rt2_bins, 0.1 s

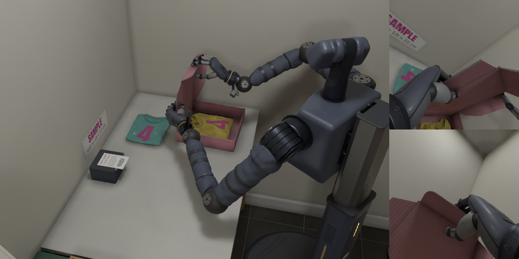R 686 36 334, 80 55 -26, 21 15 97, 42, tips 15 18 125, 21 75 125, 4 76 125, -13 76 122, -27 79 109. L 672 147 212, 57 -82 0, -82 -57 -1, 0, tips 13 -37 125, 21 -50 125, 4 -53 124, -13 -53 122, -28 -54 110. Base. Camera -474 1068 1264, 58 -51 -63, -66 -75 0

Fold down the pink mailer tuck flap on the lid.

0 128 124 130 126 131 126 143 128 128 128 128 128 128 128 128 128 128 128 128 128 128 128 128 128 128 128 128 128 255 128 128 128 128 128 128 128 128 128 128 128 128 128 128 128 128 128 128
